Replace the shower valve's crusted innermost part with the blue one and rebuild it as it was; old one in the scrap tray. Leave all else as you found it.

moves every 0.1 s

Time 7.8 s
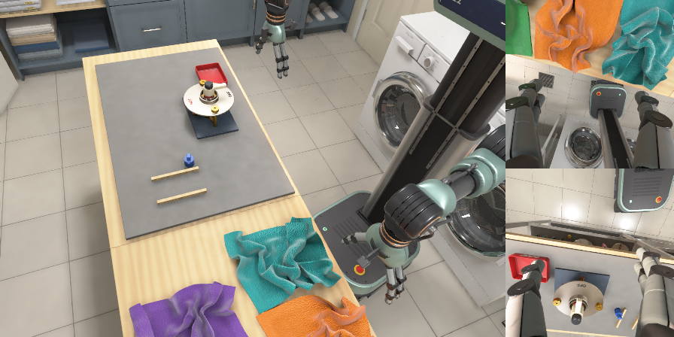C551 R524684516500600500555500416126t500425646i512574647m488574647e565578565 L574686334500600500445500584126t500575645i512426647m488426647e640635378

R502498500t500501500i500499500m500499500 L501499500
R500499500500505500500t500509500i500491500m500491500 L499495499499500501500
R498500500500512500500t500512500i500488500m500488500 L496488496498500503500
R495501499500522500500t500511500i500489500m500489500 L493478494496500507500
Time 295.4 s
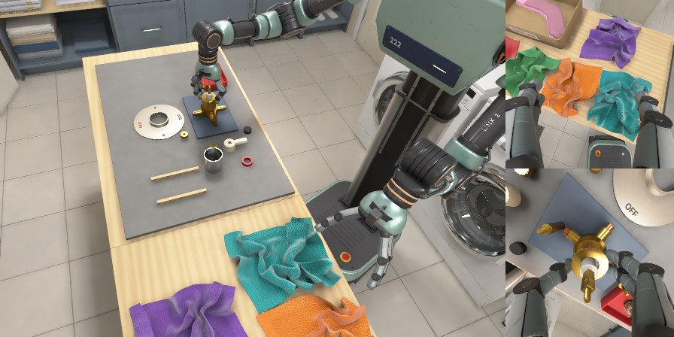C551 R473711498500600500415500553042t500469645i512528646m488528646e539659541 L557668334455582464438500578126t500575645i512426647m488426647e630673392

R501498500500556501500
R501498500500557500500
R501498500500556500500
R501498500500556500500
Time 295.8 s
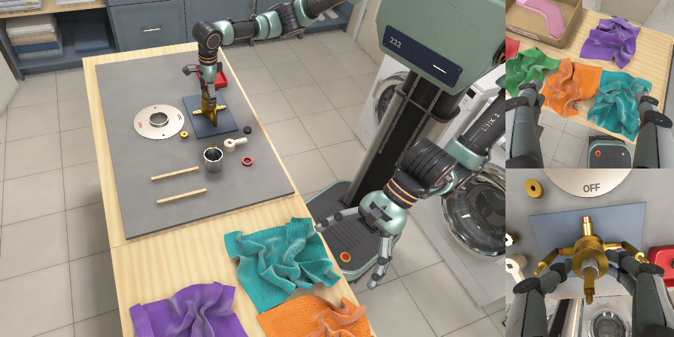C551 R473711497500600500479500598042t500469645i512528646m488528646e539659541 L557668334455581464438500578126t500575645i512426647m488426647e630673392

R501498500500557501500
R501498500500557501500
R501498500500553500500
R501498500500535500500
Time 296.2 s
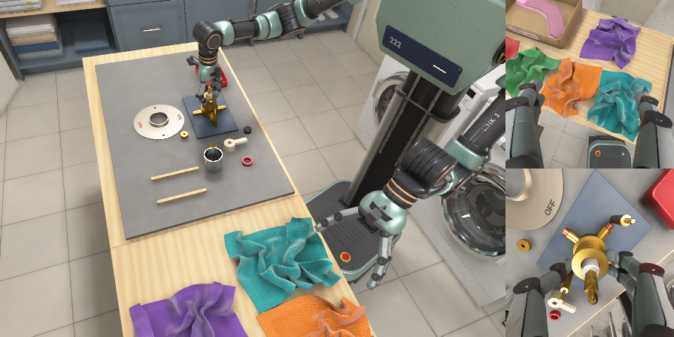C551 R473711497500600500555500584042t500470645i512528646m488528646e539659541 L557668334455581464438500578126t500575645i512426647m488426647e630673392

hold
hold
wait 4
R502497500
hold
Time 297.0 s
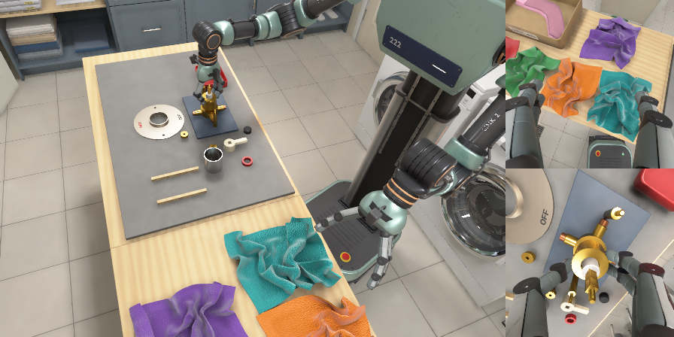C551 R473711497500600500564500577042t500469645i512528646m488528646e539659541 L557668334455582464438500578126t500575645i512426647m488426647e630673392

hold
Rt500515496i500489497m500489497
R502497501500497500500t500499500i500499500m500499500
R502497500500487500500t500498500i500501500m500501500
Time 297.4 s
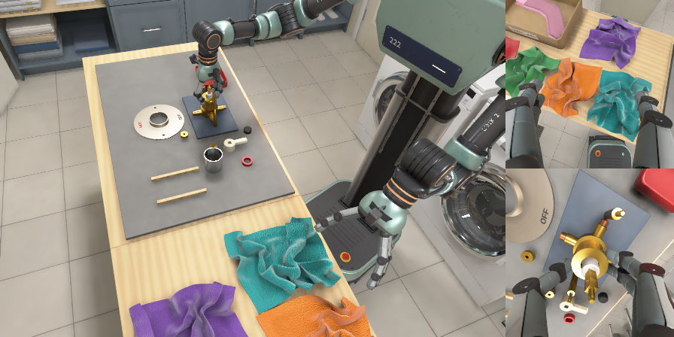C551 R473711498500600500562500579045t500467645i512529647m488529647e539659541 L556668334455582464438500578126t500575645i512426647m488426647e630673392

R501497500500476500500t500498500i500503500m500503500
R501498500500463500500t500498500i500504500m500504500
R501499500500454500500t500496500i500506500m500506500
R502500500500449500500t500496500
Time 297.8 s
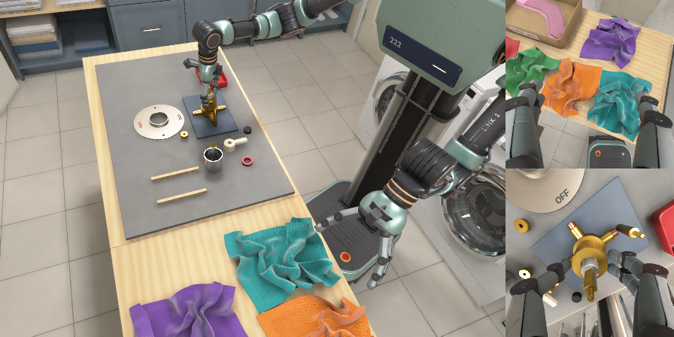C551 R473710497500600500511500599052t500464645i512534647m488534647e539659541 L557668334455582464438500578126t500575645i512426647m488426647e630673392

R502499500500447500500i500503500
R502499500500447500500t500499500
R501498500500447500500
R501498500500448500500
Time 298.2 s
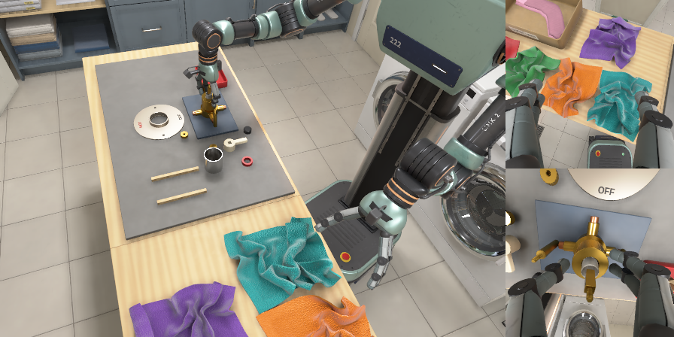C551 R473711497500600500447500585056t500463645i512536647m488536647e539659541 L557668334455581464438500578126t500575645i512426647m488426647e630673392

R501499500500448500500
R501499500500447500500
R502499500500446500500
R502498500500448500500
